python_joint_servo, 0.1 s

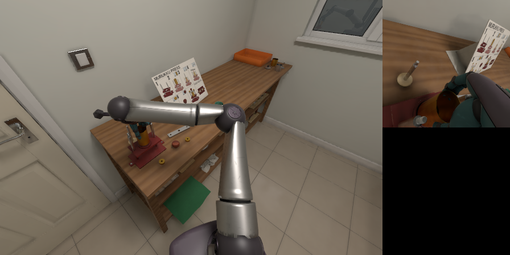R joints 17 63 96 89 -99 96 85, 561 229 158, -3 -2 -100, 97 -25 -2, 48, tips 15 15 124, 24 78 125, 6 77 125, -10 42 56, -22 42 51. Torso joints 619. Base. Camera 23 133 650, 70 -19 -68, -26 -97 0
arm.servo_j([0.293, 1.105, 1.679, 1.549, -1.735, 1.668, 1.484])
arm.gripper.move(0.048)
arm.move_thumb(0.015, 0.015, 0.124)
arm.move_index(0.024, 0.078, 0.125)
arm.move_middle(0.006, 0.077, 0.125)
arm.move_ring(-0.010, 0.042, 0.056)
arm.move_little(-0.022, 0.042, 0.051)
torso.move(0.619)
base.move(0.000, 0.000, 0.000)

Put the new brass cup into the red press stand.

arm.servo_j([0.294, 1.105, 1.679, 1.553, -1.738, 1.665, 1.488])
arm.gripper.move(0.033)
arm.move_thumb(0.018, 0.048, 0.116)
arm.move_index(0.022, 0.062, 0.122)
arm.move_middle(0.006, 0.061, 0.121)
arm.move_little(-0.021, 0.042, 0.051)
